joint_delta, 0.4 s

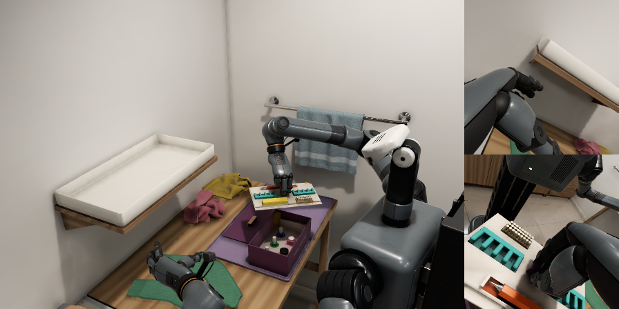R joints 81 66 -56 97 135 -103 -81, 490 -159 244, 3 -3 -100, -77 64 -4, 7, tips 17 34 123, 24 57 125, 6 57 124, -14 43 57. L joints -28 48 46 124 -83 43 -133, 458 359 311, 57 -77 -28, -81 -57 -10, 96, tips 17 13 122, 29 -106 123, 6 -107 125, -18 -107 121. Torso joints 558. Base. Camera -204 837 974, 62 -65 -43, -74 -67 -4

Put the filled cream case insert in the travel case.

R504433475498475445390493t502518493i499489496m500491496r500500500 L500500500500501500499500 B500500500
